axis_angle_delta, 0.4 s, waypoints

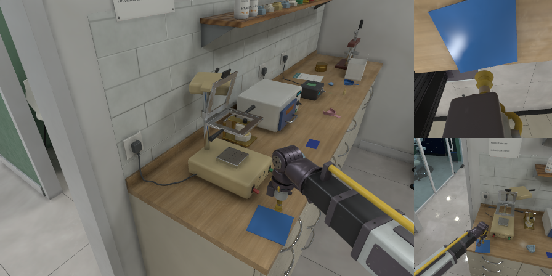R 357 524 77, 0 0 -100, 99 13 0, 40. Camera -254 348 712, 69 50 -53, 59 -81 -1

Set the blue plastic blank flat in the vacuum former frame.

position: 0.1 -0.2 -7.4; gripper: 0.0
